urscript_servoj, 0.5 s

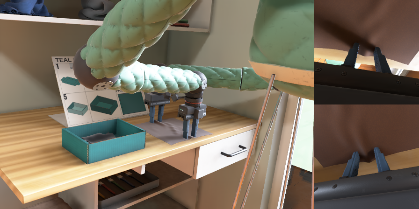R joints 29 39 -42 89 47 -88 -139, 756 -337 813, 0 0 -100, 17 98 0, 35. L joints 54 -1 -96 84 54 -82 80, 546 -301 813, 0 0 -100, -17 -99 0, 35. Torso joints 885. Base. Camera -83 670 1221, 62 -74 -25, -75 -65 7
servoj([0.4994, 0.6807, -0.7283, 1.5555, 0.8128, -1.5411, -2.4338]) # right
rq_move(174) # right
servoj([0.9491, -0.0213, -1.6812, 1.4692, 0.9480, -1.4330, 1.4004]) # left
rq_move(173) # left
set_torso([0.885])
set_base([0.000, 0.000, 0.0000])

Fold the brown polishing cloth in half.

servoj([0.4990, 0.6805, -0.7286, 1.5549, 0.8139, -1.5409, -2.4341]) # right
rq_move(191) # right
servoj([0.9491, -0.0202, -1.6808, 1.4681, 0.9504, -1.4322, 1.3949]) # left
rq_move(191) # left
set_base([0.000, 0.000, -0.0001])
